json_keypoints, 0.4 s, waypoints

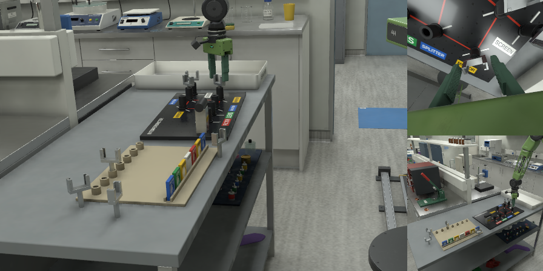R 759 -172 94, 0 0 -100, 47 -88 0, 62. Base. Camera 1026 1771 546, -10 -94 -32, -99 12 -6
{"arm": {"points": [758.7, -172.0, 214.4, 739.6, -135.8, 94.4, 778.0, -208.1, 94.4]}, "base": [0.0, 0.0, 0.000]}

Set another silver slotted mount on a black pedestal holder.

{"arm": {"points": [757.4, -172.1, 254.5, 739.2, -135.5, 134.4, 777.3, -208.1, 134.5]}, "base": [0.2, 0.4, 0.001]}
